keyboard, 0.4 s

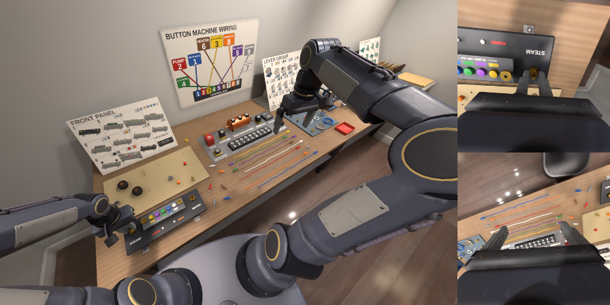R 222 349 424, 0 100 0, -95 0 -31, 110. L -383 633 164, 0 100 0, -85 0 -53, 18. Base. Camera 704, 0 75 66, 100 0 0

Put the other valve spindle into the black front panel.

R> s1 L> d13 r36 w18 z6
